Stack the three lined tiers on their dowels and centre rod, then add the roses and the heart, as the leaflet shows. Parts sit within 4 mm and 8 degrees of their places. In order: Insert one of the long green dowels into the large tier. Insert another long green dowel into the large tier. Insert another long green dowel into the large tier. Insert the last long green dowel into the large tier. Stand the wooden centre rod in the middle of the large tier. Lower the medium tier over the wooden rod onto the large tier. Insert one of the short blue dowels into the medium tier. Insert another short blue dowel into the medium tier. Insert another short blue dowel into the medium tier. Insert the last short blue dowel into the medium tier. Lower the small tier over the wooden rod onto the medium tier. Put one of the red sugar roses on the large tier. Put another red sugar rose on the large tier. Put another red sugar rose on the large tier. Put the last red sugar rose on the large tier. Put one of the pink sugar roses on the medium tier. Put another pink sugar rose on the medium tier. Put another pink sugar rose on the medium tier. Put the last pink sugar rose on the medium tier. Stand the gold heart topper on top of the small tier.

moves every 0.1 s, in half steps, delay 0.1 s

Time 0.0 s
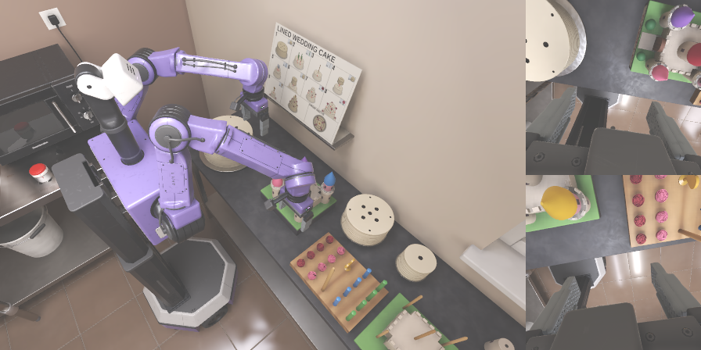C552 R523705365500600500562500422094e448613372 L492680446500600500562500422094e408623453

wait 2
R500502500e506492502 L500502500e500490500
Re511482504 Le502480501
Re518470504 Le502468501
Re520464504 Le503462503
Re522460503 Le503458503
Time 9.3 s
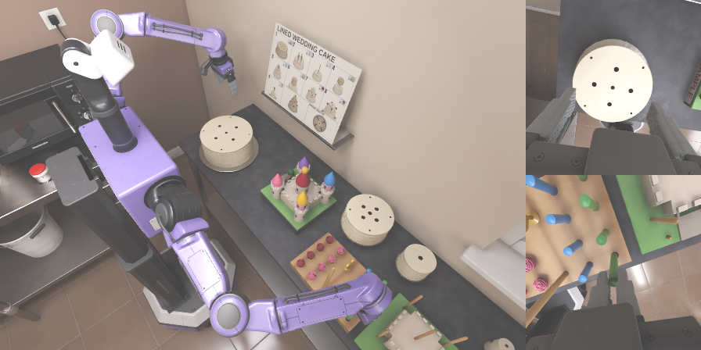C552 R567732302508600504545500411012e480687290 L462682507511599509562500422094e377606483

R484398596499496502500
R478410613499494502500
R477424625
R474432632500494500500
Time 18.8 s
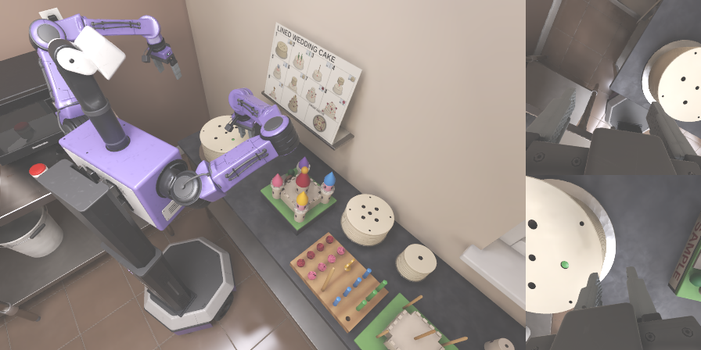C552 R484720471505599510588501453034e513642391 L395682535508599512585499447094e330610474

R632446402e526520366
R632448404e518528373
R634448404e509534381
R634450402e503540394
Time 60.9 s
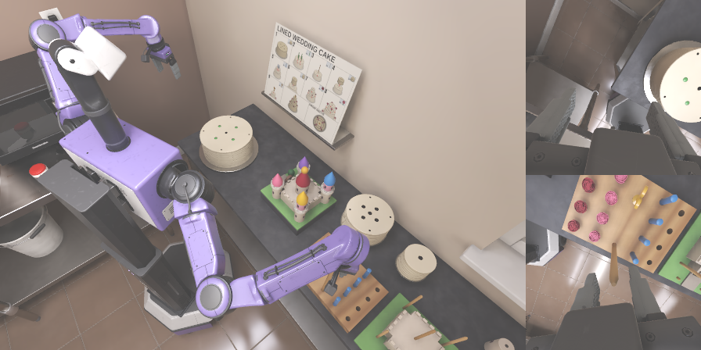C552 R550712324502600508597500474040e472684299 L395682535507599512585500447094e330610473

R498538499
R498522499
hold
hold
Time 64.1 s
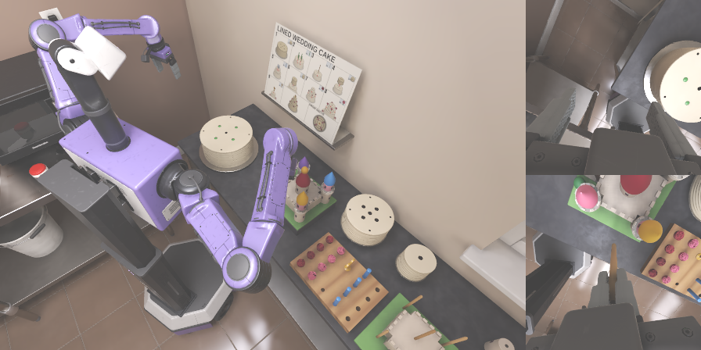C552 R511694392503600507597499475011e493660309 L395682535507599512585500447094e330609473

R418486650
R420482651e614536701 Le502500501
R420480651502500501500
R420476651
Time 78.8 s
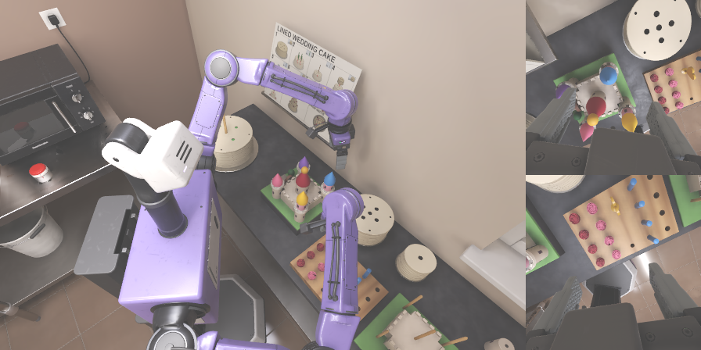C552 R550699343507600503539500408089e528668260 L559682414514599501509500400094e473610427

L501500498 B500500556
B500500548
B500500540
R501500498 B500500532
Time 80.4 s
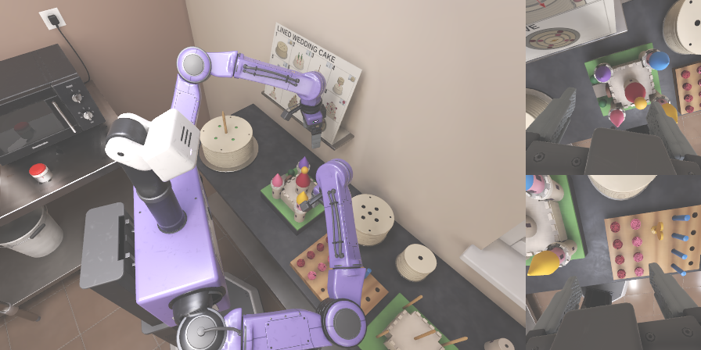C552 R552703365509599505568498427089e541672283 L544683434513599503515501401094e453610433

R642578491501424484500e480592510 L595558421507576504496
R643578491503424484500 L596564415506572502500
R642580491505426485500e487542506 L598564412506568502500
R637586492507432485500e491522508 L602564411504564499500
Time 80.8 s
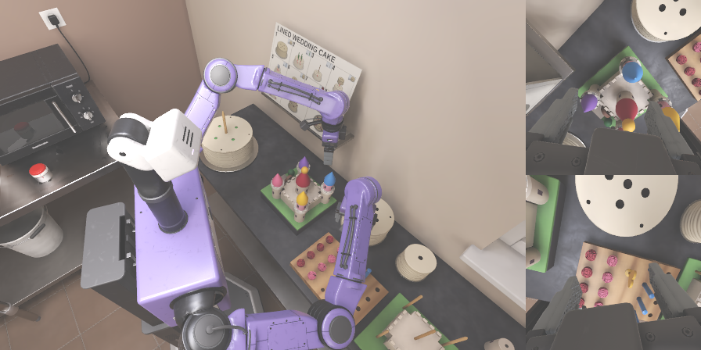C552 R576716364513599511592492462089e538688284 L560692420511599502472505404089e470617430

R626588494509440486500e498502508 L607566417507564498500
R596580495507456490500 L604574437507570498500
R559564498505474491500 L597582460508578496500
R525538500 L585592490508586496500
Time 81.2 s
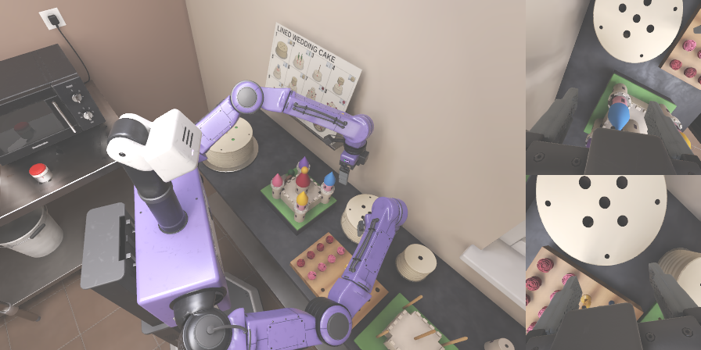C552 R596731363513597519599488494089e537689287 L578704407511599501437508423089e489630422

R508516502501496496500 L572598511506588494500
L558608523506580494500
R499500502 L546612525506568494500
L529598520504546495500
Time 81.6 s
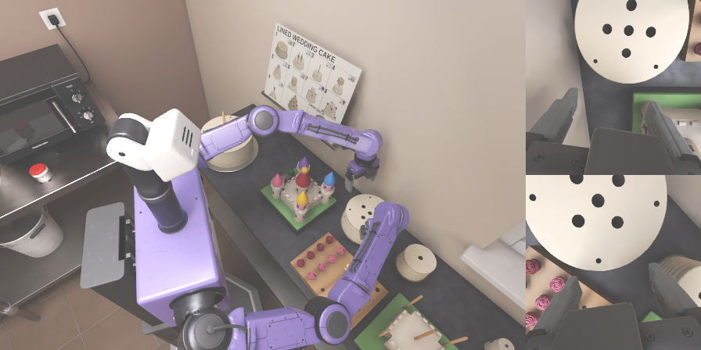C552 R598734363514597520599486497089e537690287 L590721409513599499408511462089e500649417

L517574514
L506540506501508496500
hold
hold
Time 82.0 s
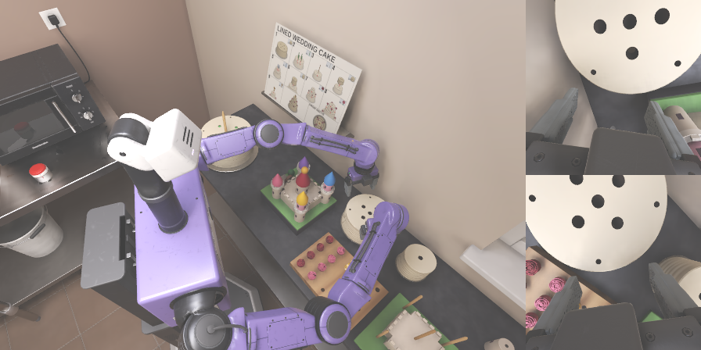C552 R598734363514597520599486497089e537690287 L593733411514599498404514477089e503660415

L500500500500500500500
hold
hold
hold
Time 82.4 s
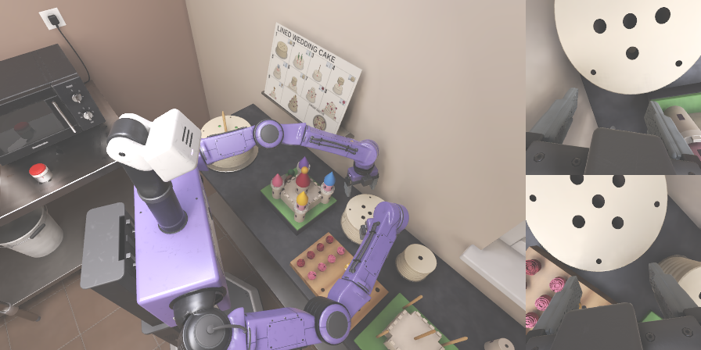C552 R598734363514597520599486497089e537690287 L593733411515599498404514477089e503660415

R500514500 L500514500
R500532500 L501532498
R501556503 L501554498
R501566504 L501566496
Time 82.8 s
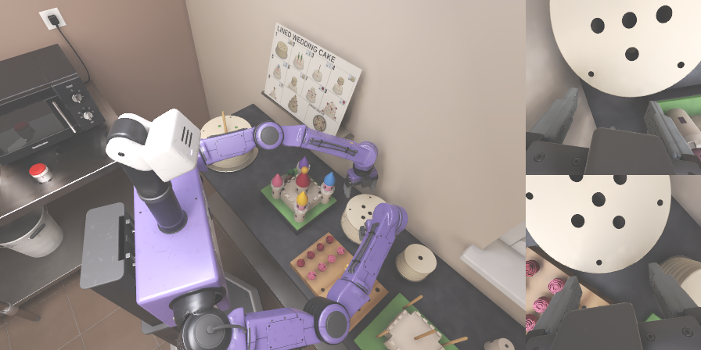C552 R597737363514597520599486497089e537691287 L593736411515599498404514477089e503662414

R501562509e487522513 L502562492
R501548511e488518517 L504548489
R499528516 L503526484
R498510518 L502512482
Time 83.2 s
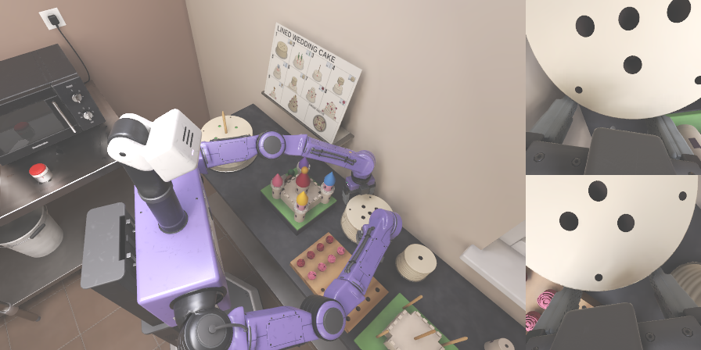C552 R598747365514597520599486497089e535694289 L593746409514599498404514477089e504669411

R497504522 L501506477
R497504528 L503506472
L503504470
R497504528
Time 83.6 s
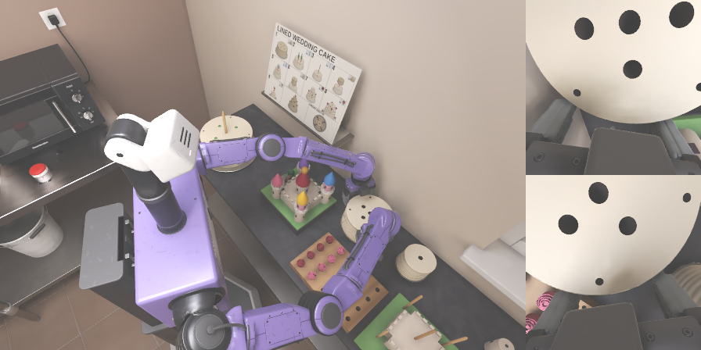C552 R598747365514597518599486497090e535693292 L593747409515599499404514475090e504670410

L503506472498506499500
hold
hold
hold
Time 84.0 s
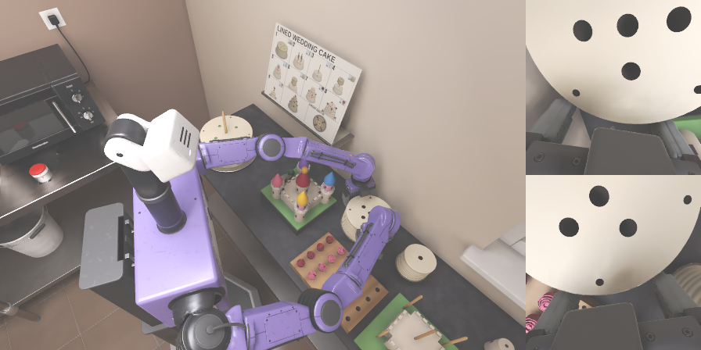C552 R598747366514597517599486497090e535693293 L593747408515599500404515475090e504670410

R497500528509498499500 L505502472
R497496530511498499500 L505498470496508499500
R498494533511498497500 L507494471
R498490533 L507490471
R496482532 L505484470
R494472532 L503476470497506497500
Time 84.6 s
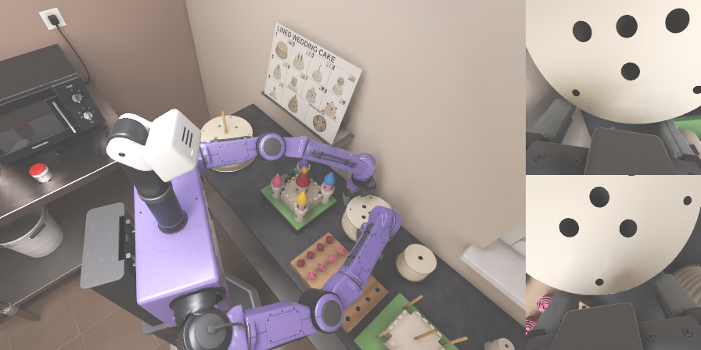C552 R598747366514597518599486496090e535693293 L594746408515599500404515476090e504669410

R492462531 L503468470
R490450530 L501460471
R486446529 L497460470
R487448527 L495464469
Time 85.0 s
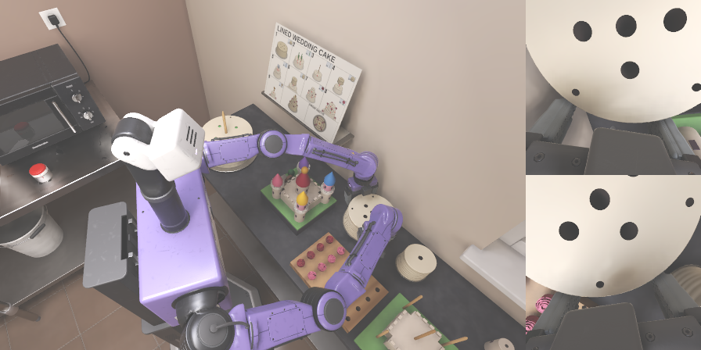C552 R599746366514598517599486496090e535691294 L595743409516599501404515476090e504666411

R487460527 L497476470
Re498504499 L499484470
hold
hold
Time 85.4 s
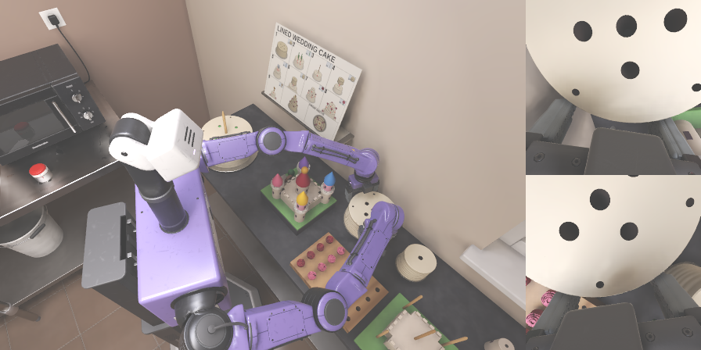C552 R599742366515598517599486496090e536690293 L595740408516599501404516476090e504664411

hold
R480462529513498498500 L494480467492508498500
R474448529513500498500 L490466465492510499500e493480515
R460422527511504497500 L483440463492514499500e487458527
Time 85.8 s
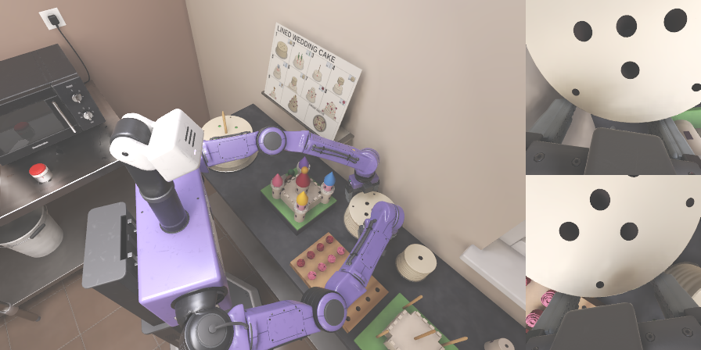C552 R599742366515598517599486496090e535691293 L595739408516599501404516477090e504663411

R446398523511508497500 L477416461492518499500
R435376519511512499500e513482466 L469394459492524499500
R431364513509514499500e514472471 L465380457490526499500
R429360513509516499500e514462477 L465374457490528499500
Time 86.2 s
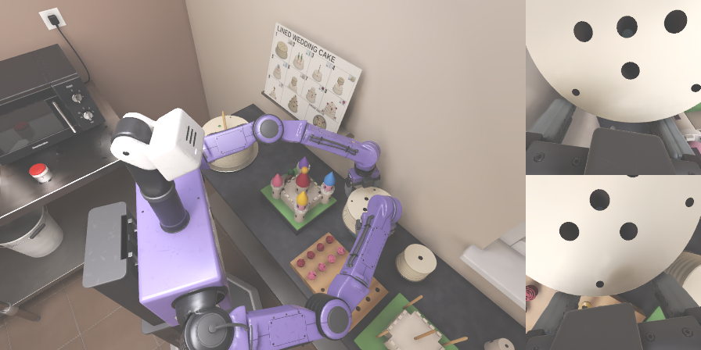C552 R593731365516598515598486488091e537689288 L592729408515599499403515483090e501655417

R429362513507516498500e514450482 L465374459489528501500
R429362511507516498500e515440486 L464374461491528501500
R430364509507514498500e514432490 L464374461491528501500
R432364508505514497500e509426490 L465374459491528501500
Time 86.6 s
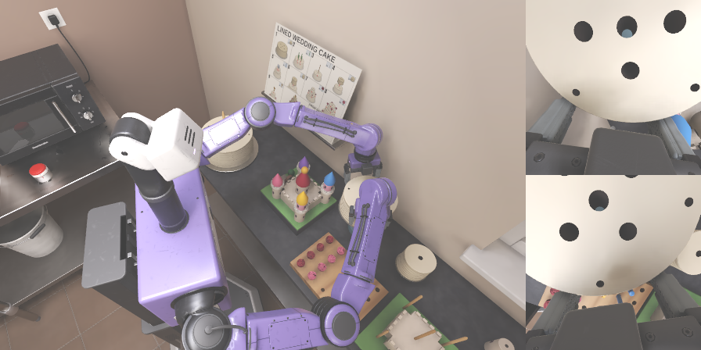C552 R583711364516598511596487476091e540681285 L587710406514599495401514495091e496644422

R433366506506514496500e508420496 L463374459491528501500
R437372505506512496500e503416499 L465378459491526501500e485470501
R443382507506510496500e498420499 L466388462491524501500e482462496
R455406509506506496500e496436501 L472410464491520501500e488472492
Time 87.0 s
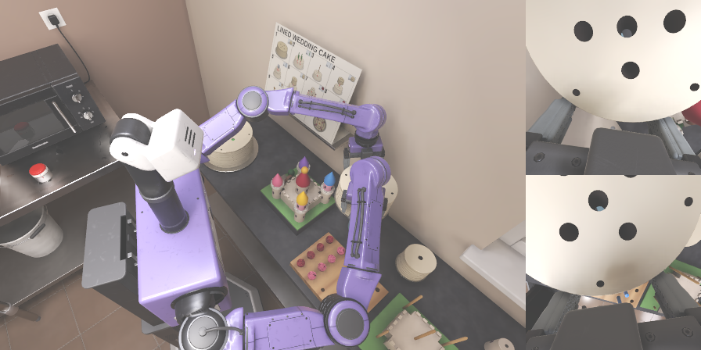C552 R573691362517598507592487464091e541667283 L582690404513599492401513507091e492636423

R467430510506504496500e495456503 L479434468492518499500
R480458510 L484460470
hold
hold
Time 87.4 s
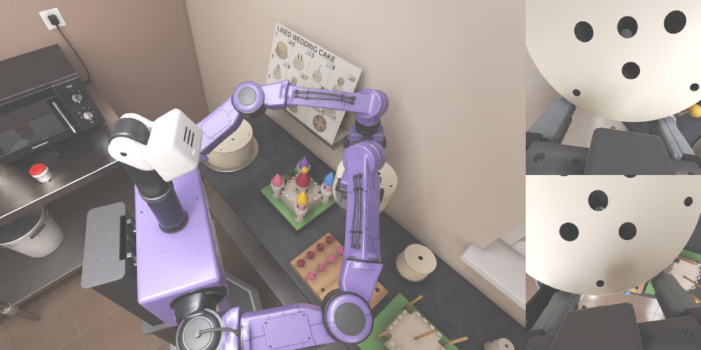C552 R567680362517598505590487458091e541657283 L579679403512599491402513513090e490632422

hold
R493484510 L490486472
hold
R493484510508494496500
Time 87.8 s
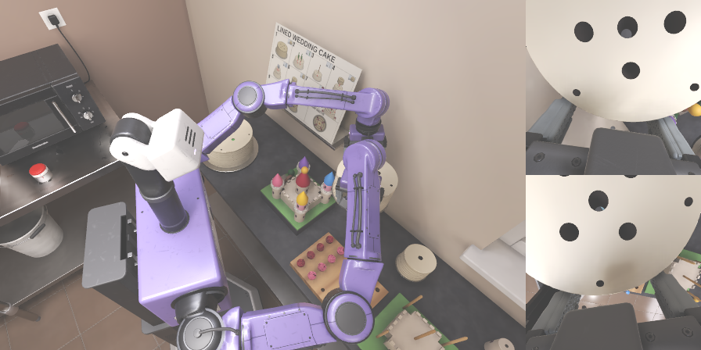C552 R568679362517598505590487458091e541657283 L579679403512599491402513513090e490632422

R494482511509494499500 L491482468495508503500
R496478511513492500500 L491478463494508504500
L491478462494510504500
hold
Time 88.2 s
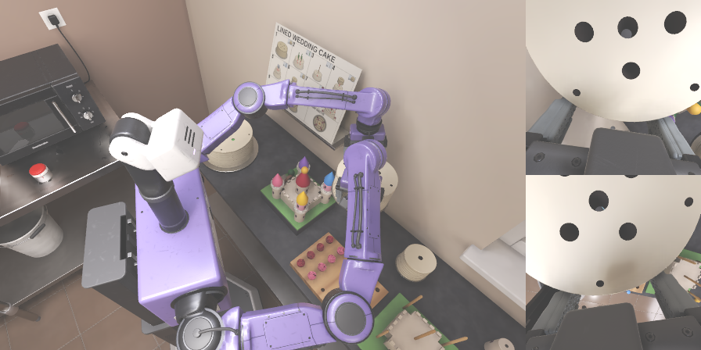C552 R568679362516598506590488458091e541657283 L579678403510599492402511513090e491632421

R494484513509494497500
hold
hold
hold
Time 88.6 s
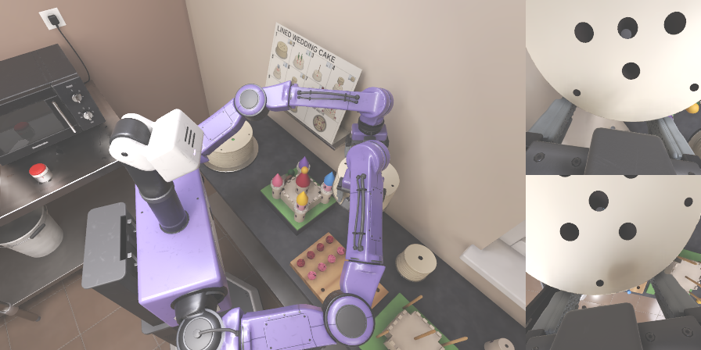C552 R568678362515599508590489458091e541657282 L580678402509599493401510513090e491632419

hold
hold
B499500501
B498500502
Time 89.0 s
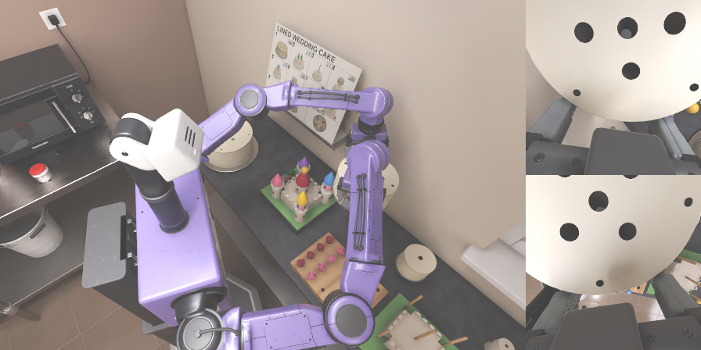C552 R568678362515599508590489458090e541657282 L580678402509599493401510513090e491632419

B496500504
B495500505
B493500507
B492500507
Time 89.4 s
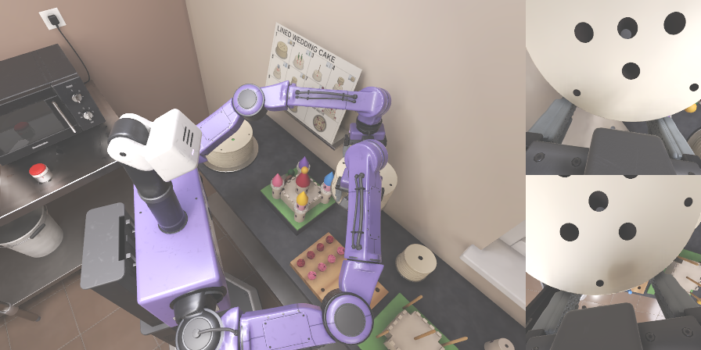C552 R567678362515599508590489458091e540657283 L578678403509599493401510513090e489632419

B491500508
B491500509
B490500510
B489500510
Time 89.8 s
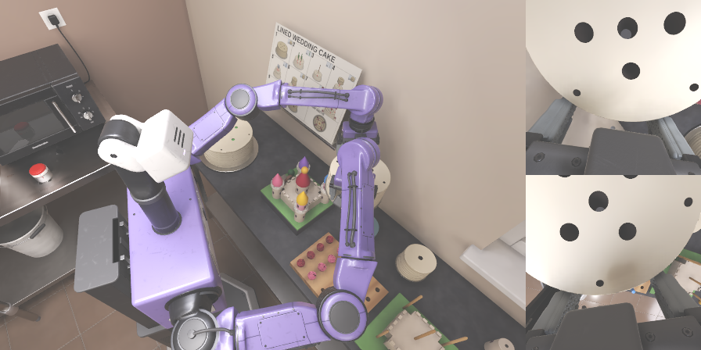C552 R562678364515599508591489460091e538657284 L573678405509599493401510510090e484632419

B488500510
B489500510
B489500510
B490500510
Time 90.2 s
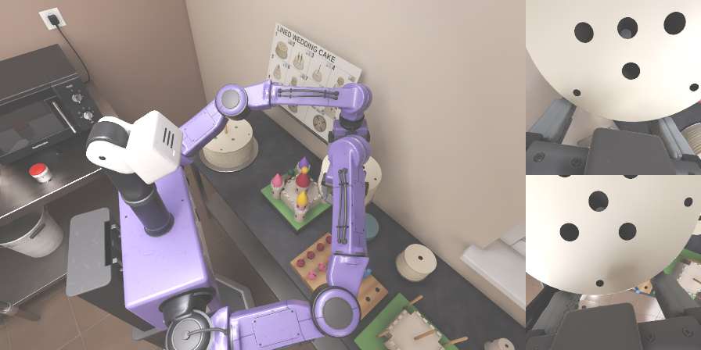C552 R557678366515599509592489463091e534657286 L566678408510599493401510508090e477632419

B490500509
B492500508
L492488466 B493500507
B494500506
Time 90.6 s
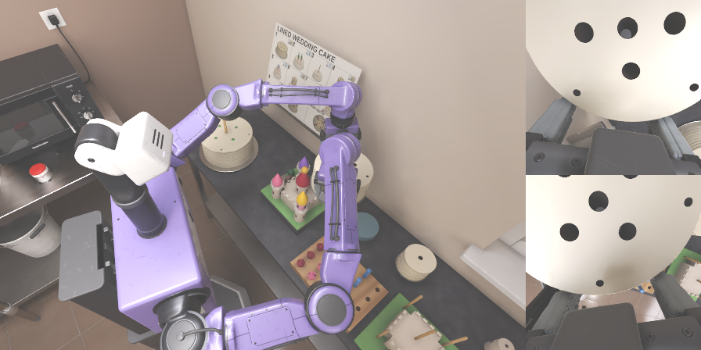C552 R552678368514599509593489465091e532657287 L560678410510599494401510505090e471632419

B495500504
B497500503
hold
B499500501
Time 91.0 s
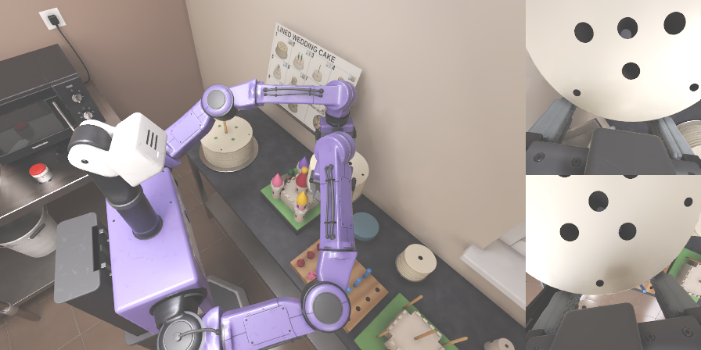C552 R550678369514599509594489467091e530657288 L557678411510599494401510504090e468632419

B498500501
B496500502
B495500504
B494500506
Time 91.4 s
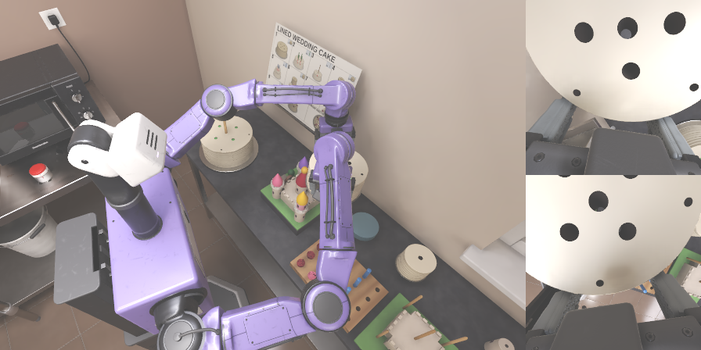C552 R549679370514599509594490467091e530657288 L557678411510599494401510503090e467632419

B492500508
B491500509
B490500509
B490500509
